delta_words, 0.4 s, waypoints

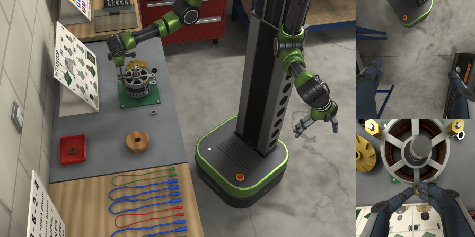R -309 1305 1401, 1 100 -5, 22 -5 -97, 6, tips 0 -12 145, 12 12 146, -12 12 146. L 493 1183 939, 0 100 0, 100 0 6, 126, tips 0 75 145, 12 -74 147, -12 -74 147. Base. Camera 1439, -2 76 65, 100 3 0

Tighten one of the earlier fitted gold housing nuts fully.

R up 1 cw 3 open 10t500494500i500506500m500506500 L right 0 B500500500
